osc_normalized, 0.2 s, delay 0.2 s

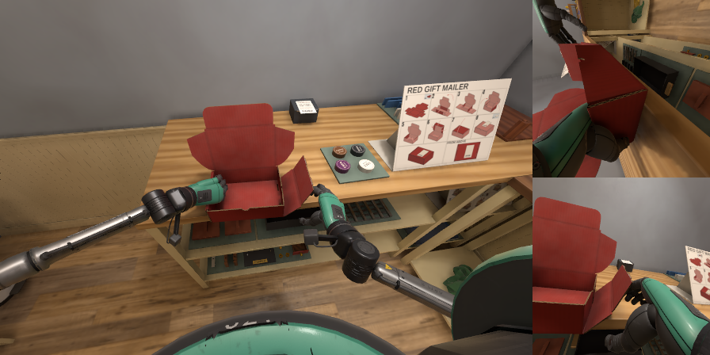R 383 -178 66, 56 30 -77, 81 -38 44, 70, tips 15 4 124, 21 89 125, 4 89 125, -13 90 122, -28 92 108. L 517 98 29, 81 3 -59, 3 100 9, 3, tips 15 -38 123, 21 -57 123, 4 -56 125, -12 -55 122, -28 -57 109. Base. Head -9 47. Camera 86 -12 547, 66 -10 -75, -15 -99 0

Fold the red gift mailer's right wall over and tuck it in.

[0.062, 0.127, 0.022, -0.065, 0.057, -0.145, -0.46, 0.000, 0.000, 0.000, 0.000, 0.000, 0.000, 0.000, 0.000, 0.000, 0.000, 0.000, 0.000, 0.000, 0.000, 0.000, 0.000, 0.000, 0.000, 0.000, 0.000, 0.000, 1.00, 0.000, 0.000, 0.000, 0.000, 0.000, 0.000, 0.000, 0.000, 0.000, 0.000, 0.000, 0.000, 0.000, 0.000, 0.000, 0.000, 0.000, 0.000, 0.000, 0.000]
